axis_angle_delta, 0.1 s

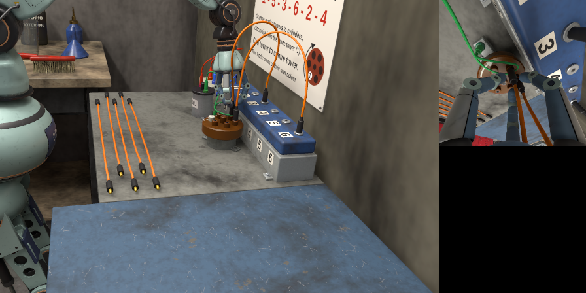R 617 -62 132, 11 -20 -97, 47 -85 23, 28, tips 0 -21 147, 19 11 147, -19 11 146. Base. Camera 192 -1217 552, 30 86 -42, 95 -29 8

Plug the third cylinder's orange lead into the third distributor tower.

position: 0.3 0.0 0.3; gripper: 2.7; thumb: 0.0 0.0 0.0; index: 0.0 0.0 0.0; middle: -0.1 0.1 0.0
base: 0.0 0.0 0.0
